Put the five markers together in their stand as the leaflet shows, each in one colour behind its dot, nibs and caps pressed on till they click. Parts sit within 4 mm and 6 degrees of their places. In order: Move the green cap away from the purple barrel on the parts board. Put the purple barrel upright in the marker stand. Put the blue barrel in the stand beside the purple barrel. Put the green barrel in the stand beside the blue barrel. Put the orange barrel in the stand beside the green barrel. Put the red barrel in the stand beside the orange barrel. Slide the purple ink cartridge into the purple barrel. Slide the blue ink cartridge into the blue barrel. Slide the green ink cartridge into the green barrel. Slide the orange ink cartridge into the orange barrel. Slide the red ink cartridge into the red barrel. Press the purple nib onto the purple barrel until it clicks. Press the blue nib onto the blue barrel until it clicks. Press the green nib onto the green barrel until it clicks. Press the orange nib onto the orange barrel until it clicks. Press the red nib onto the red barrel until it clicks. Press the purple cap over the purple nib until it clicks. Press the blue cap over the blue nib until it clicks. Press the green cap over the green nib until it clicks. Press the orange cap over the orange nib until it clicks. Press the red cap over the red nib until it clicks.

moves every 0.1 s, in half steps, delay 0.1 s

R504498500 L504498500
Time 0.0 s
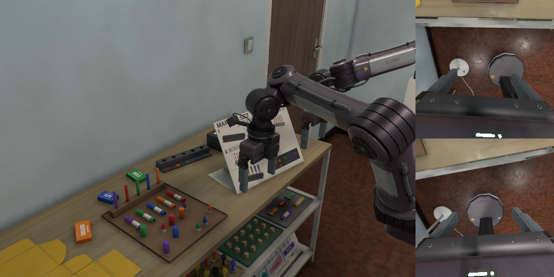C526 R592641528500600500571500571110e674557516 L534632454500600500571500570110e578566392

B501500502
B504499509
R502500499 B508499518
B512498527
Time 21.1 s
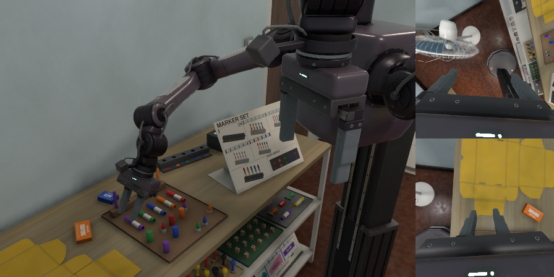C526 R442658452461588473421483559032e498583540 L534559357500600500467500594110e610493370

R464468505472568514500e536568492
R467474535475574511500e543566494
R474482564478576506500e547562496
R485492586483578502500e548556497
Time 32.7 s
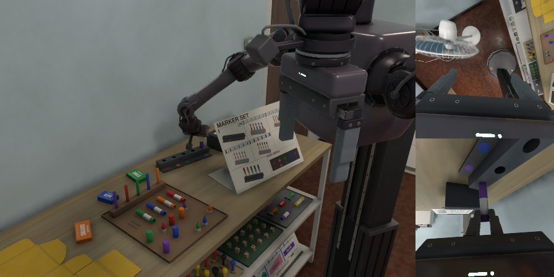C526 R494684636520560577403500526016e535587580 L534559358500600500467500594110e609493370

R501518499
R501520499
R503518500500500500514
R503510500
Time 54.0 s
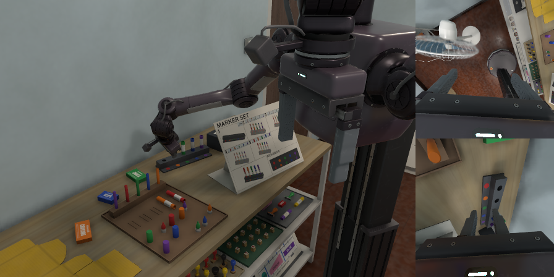C526 R463682583505583555443457570030e537609563 L534559357500600500467500594110e609493370

R495516384477562564500
R499518385477562564500
R506520387474562564500
R512522387475560562500
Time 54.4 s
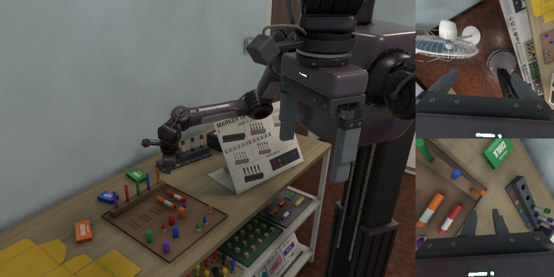C526 R461686555483590540514462592030e553617559 L534559357500600500467500594110e609493370

R517526396477556558500
R521530406479550554500
R518534433485536540500
R513538464492522524500
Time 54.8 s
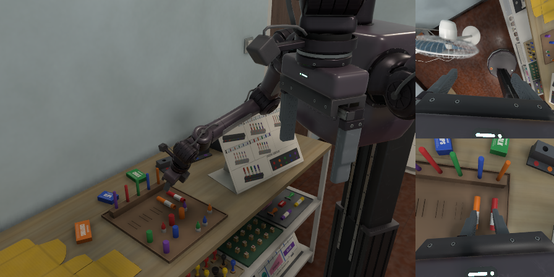C526 R465692532461585537560493580030e552613565 L534559357500600500467500594110e609493370

R508530485495510512500
hold
hold
hold
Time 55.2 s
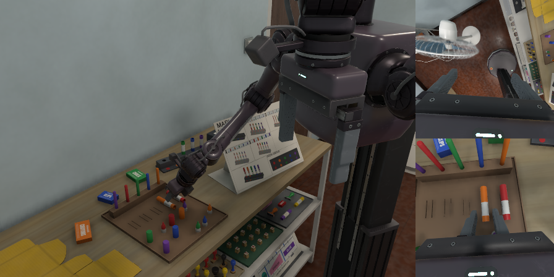C526 R466697529457582537566500575030e550612564 L534559357500600500467500594110e609493370

hold
hold
R500500500
hold
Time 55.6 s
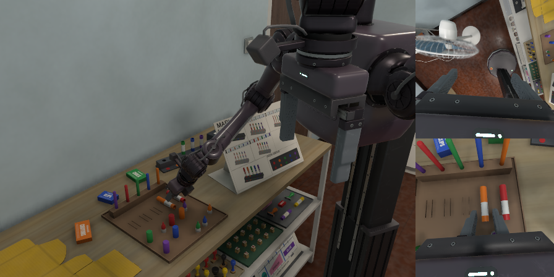C526 R466697529457582537566500575030e550613564 L534559357500600500467500594110e609493370

R500500500
R501500501
hold
hold
R501514501
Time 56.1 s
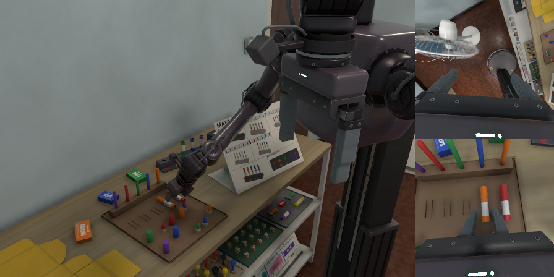C526 R466697529457582537566500576030e550613564 L534559357500600500467500594110e609493370

R500528503503502500500
R501534501
R500534500
R503526500
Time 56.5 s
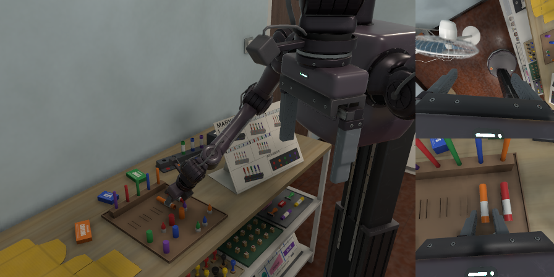C526 R466702530458582538566499575030e548614562 L534559357500600500467500594110e609493370

R503514500499500501469
R501506501
hold
hold
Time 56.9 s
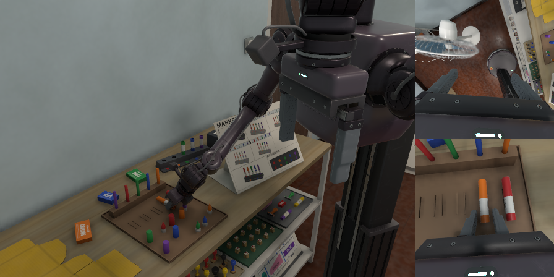C526 R466707530457582538566500575022e547615560 L534559357500600500467500594110e609493370

hold
hold
R503496500
R503474500
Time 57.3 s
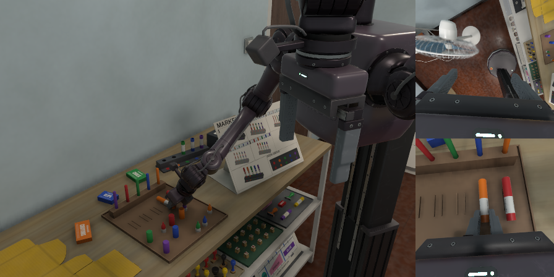C526 R465707530457582538566500575016e547615560 L534559357500600500467500594110e609493370

R500448503501498499500
R494420505502496496500
R485398511503494492500
R469390522507486483500
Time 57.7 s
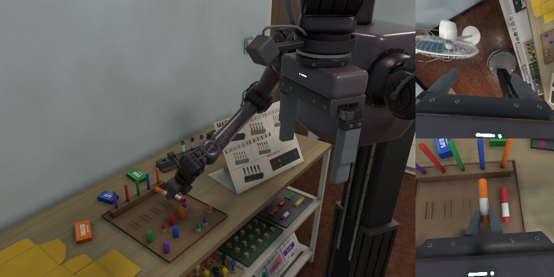C526 R464693530458583537564498577016e550613564 L534559357500600500467500594110e609493370

R453392537511476474500
R440406556516466464500
R434422570519458456500
R433442584521452446500
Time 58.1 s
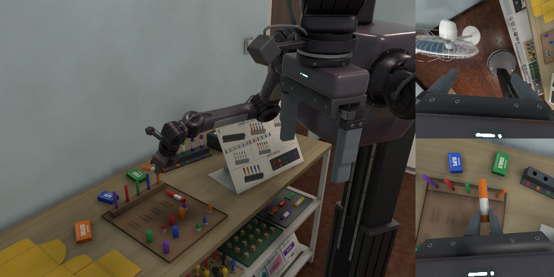C526 R451669542472588538539474589016e550620552 L534559357500600500467500594110e609493370

R440460594523446442500
R453474601523440439500
R470486605525440438500e399440516
R488496607526440439500
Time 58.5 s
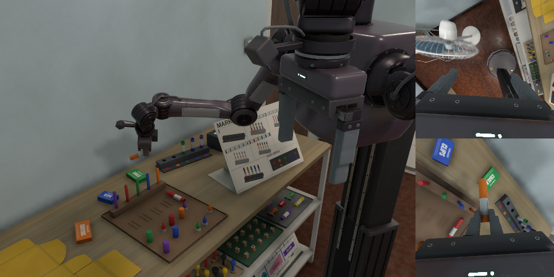C526 R441664561493589545488454588016e534617547 L534559357500600500467500594110e609493370

R505504608526440439500
R524512610526440439500
R538516611526442439500
R555522612525444440500
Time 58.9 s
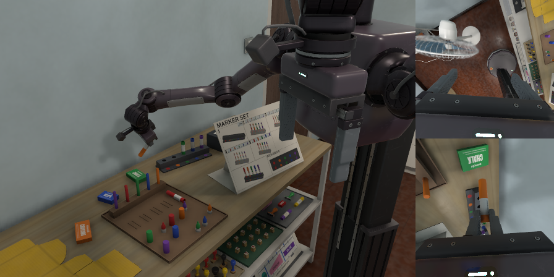C526 R444667588509575565426462555016e519601558 L534559358500600500467500594110e609493370

R566528607523444442500
R573532596521448446500
R572532583518456454500
R554532557512470471500
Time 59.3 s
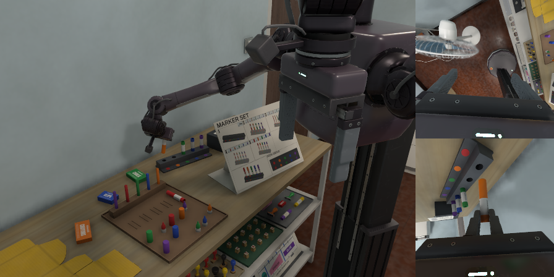C526 R457673608510561579403489520016e523596566 L534559358500600500467500594110e609493370

R531530529507484483500
R515516508
R504504499
hold
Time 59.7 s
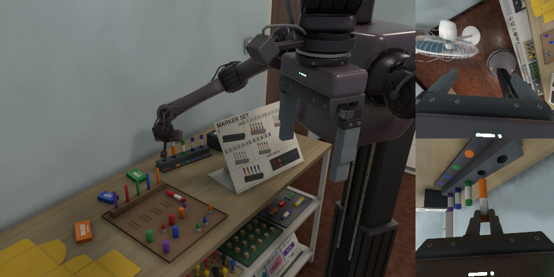C526 R462679615507556582400500509016e526595569 L534559357500600500467500594110e609493370

hold
hold
hold
R504496496
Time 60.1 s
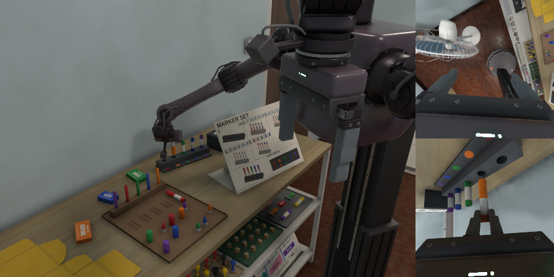C526 R462679615507557582400500509016e526595569 L534559358500600500467500594110e609493370

hold
hold
R504496499
hold
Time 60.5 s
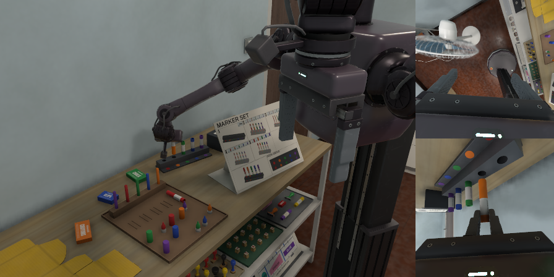C526 R463679614507557582400500509016e526595569 L534559358500600500467500594110e609493370

hold
R501500499
R501504499
R503508497
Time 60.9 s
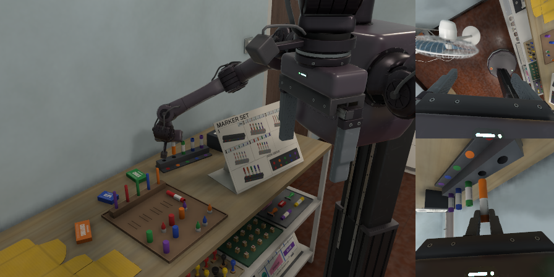C526 R463679614508557582400500509016e526595569 L534559358500600500467500594110e609493370

R503508497
R501508499
R501508499
R503508497
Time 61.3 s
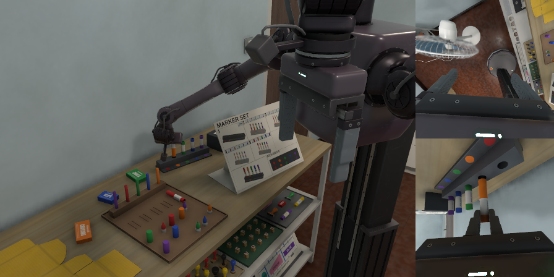C526 R462681614508557582400500509016e525596568 L534559358500600500467500594110e609493370

R504508499
R503508500
R501506499
hold
